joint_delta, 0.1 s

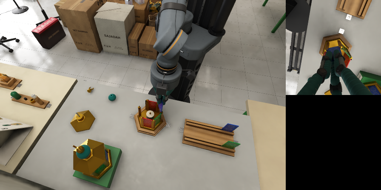R joints -15 -24 17 115 -15 56 23, 454 242 174, 0 0 -100, -2 100 0, 7. Torso joints 777. Base. Camera 737 443 718, -37 -42 -83, -73 69 -2

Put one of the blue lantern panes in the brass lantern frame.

R502497534533525418524493 B500500500
